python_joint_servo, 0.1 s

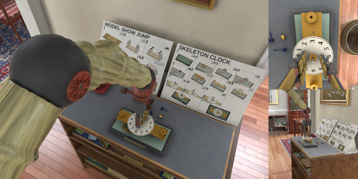R joints 5 24 33 81 0 40 86, 643 -52 112, 1 0 -100, -100 1 -1, 35. Torso joints 259. Base. Camera 200 -225 895, 58 27 -77, 44 -90 1
arm.servo_j([0.086, 0.424, 0.583, 1.421, 0.001, 0.695, 1.496])
arm.gripper.move(0.035)
torso.move(0.259)
base.move(0.000, 0.000, 0.000)

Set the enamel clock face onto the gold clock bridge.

arm.servo_j([0.087, 0.402, 0.568, 1.426, 0.001, 0.731, 1.495])
arm.gripper.move(0.029)
